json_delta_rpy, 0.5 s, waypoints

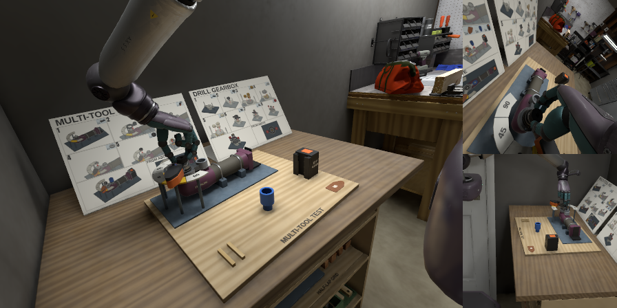R 649 169 147, 0 0 -100, 4 -100 0, 23, tips 15 27 124, 24 66 126, 6 65 125, -10 42 56, -22 42 51. Base. Camera 106 313 373, 81 -44 -40, -52 -85 -12

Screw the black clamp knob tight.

{"arm": {"position": {"x": 0.2, "y": 0.4, "z": 3.1}, "rotation": {"roll": -0.1, "pitch": 0.1, "yaw": 2.4}, "grip": 0.33, "thumb": {"thumb_x": -0.5, "thumb_y": -4.9, "thumb_z": 0.2}, "index": {"index_x": -0.3, "index_y": 4.9, "index_z": 0.2}, "middle": {"middle_x": 0.0, "middle_y": 4.6, "middle_z": 0.1}, "ring": {"ring_x": 0.8, "ring_y": -0.3, "ring_z": 0.3}, "little": {"little_x": 0.4, "little_y": -0.1, "little_z": 0.0}}, "base": {"forward": 0.0, "left": -0.2, "turn_left": 0.0}}
